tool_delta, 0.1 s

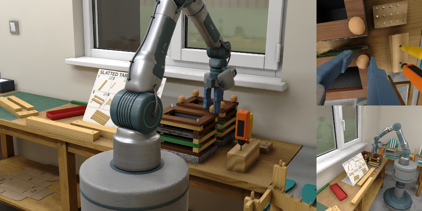R 237 459 1603, -1 100 -1, 55 0 -84, 44. Base. Camera 647, 0 27 96, 100 0 0

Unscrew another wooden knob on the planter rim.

R497499500500500514500 B500500500
